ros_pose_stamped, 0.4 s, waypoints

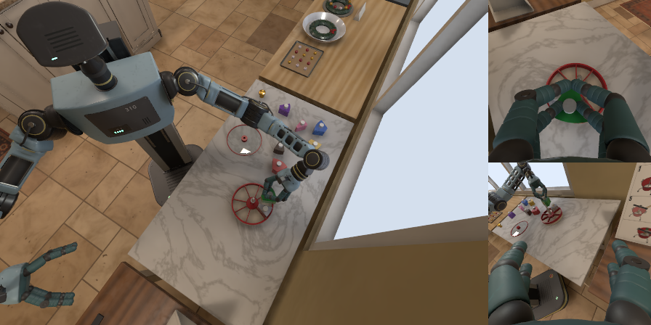R 535 -240 298, 16 84 -53, 88 -36 -30, 112, tips 19 -66 131, 19 66 131, -19 66 131, -19 -66 131. L 521 369 150, 6 -73 -68, -100 -9 1, 0, tips 19 8 128, 19 -5 126, -19 -16 130, -19 16 130. Base. Camera 672 195 946, -35 16 -92, 39 92 1
right_pose: {position: {x: 0.5349, y: -0.2396, z: 0.2981}, orientation: {x: -0.762, y: -0.428, z: -0.312, w: 0.373}}
right_gripper: {position: 0.1117}
right_thumb: {thumb_x: 0.0186, thumb_y: -0.0658, thumb_z: 0.1312}
right_index: {index_x: 0.0186, index_y: 0.0657, index_z: 0.1312}
right_middle: {middle_x: -0.0186, middle_y: 0.0657, middle_z: 0.1312}
right_ring: {ring_x: -0.0186, ring_y: -0.0657, ring_z: 0.1312}
left_pose: {position: {x: 0.5210, y: 0.3692, z: 0.1500}, orientation: {x: 0.678, y: -0.617, z: 0.294, w: 0.272}}
left_gripper: {position: 0.0000}
left_thumb: {thumb_x: 0.0186, thumb_y: 0.0082, thumb_z: 0.1275}
left_index: {index_x: 0.0186, index_y: -0.0048, index_z: 0.1265}
left_middle: {middle_x: -0.0186, middle_y: -0.0159, middle_z: 0.1301}
left_ring: {ring_x: -0.0186, ring_y: 0.0160, ring_z: 0.1302}
base: {forward: 0.0000, left: 0.0000, turn_left: 0.000}

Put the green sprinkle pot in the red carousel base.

right_pose: {position: {x: 0.5346, y: -0.2395, z: 0.2983}, orientation: {x: -0.761, y: -0.428, z: -0.313, w: 0.373}}
left_pose: {position: {x: 0.5198, y: 0.3656, z: 0.1375}, orientation: {x: 0.647, y: -0.651, z: 0.277, w: 0.285}}
left_gripper: {position: 0.0047}
left_thumb: {thumb_x: 0.0186, thumb_y: 0.0109, thumb_z: 0.1286}
left_index: {index_x: 0.0186, index_y: -0.0076, index_z: 0.1277}
left_middle: {middle_x: -0.0186, middle_y: -0.0073, middle_z: 0.1275}
left_ring: {ring_x: -0.0186, ring_y: 0.0075, ring_z: 0.1276}
